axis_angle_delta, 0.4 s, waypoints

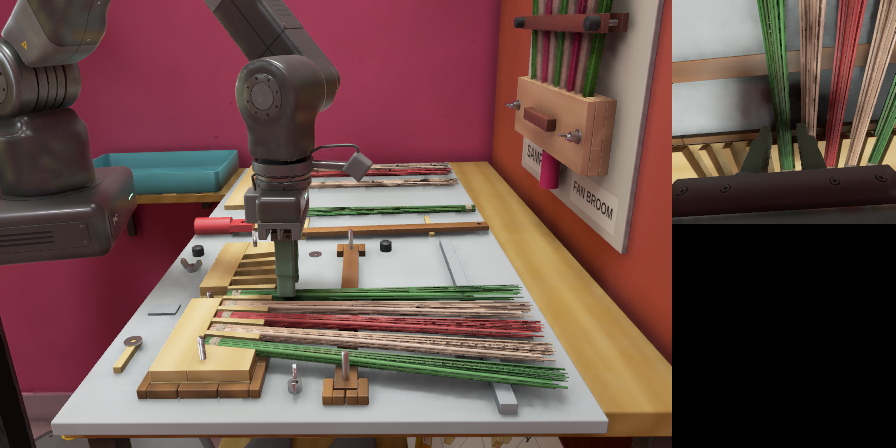R 432 -349 56, -3 1 -100, -19 -98 0, 28. Base. Camera 406 -969 349, 13 93 -34, 99 -15 -4

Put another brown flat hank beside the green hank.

position: 3.4 15.3 1.8; rotation: -0.26 -0.97 0.00 0.4
base: 0.0 0.0 0.0
